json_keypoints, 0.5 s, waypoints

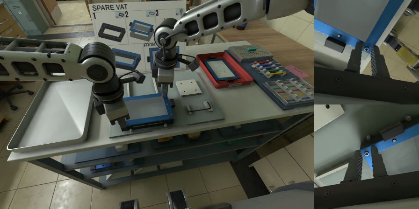R 459 -101 62, 0 0 -100, -97 23 0, 18. L 354 61 61, 0 0 -100, -96 -26 0, 18. Base. Head -10 50. Camera 116 -13 412, 63 -11 -77, -17 -99 0
{"right": {"points": [459.7, -100.3, 181.8, 477.8, -105.0, 61.7, 440.7, -96.3, 61.9]}, "left": {"points": [354.0, 61.3, 181.3, 335.4, 55.8, 61.4, 372.0, 65.8, 61.3]}, "base": [0.0, 0.0, 0.000], "head": [-0.168, 0.879]}

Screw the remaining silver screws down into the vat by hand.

{"right": {"points": [457.9, -100.9, 194.4, 476.5, -99.1, 74.4, 438.7, -103.7, 74.5]}, "left": {"points": [356.0, 62.6, 194.5, 340.6, 50.9, 74.5, 371.3, 73.2, 74.4]}, "base": [0.0, 0.1, 0.000]}
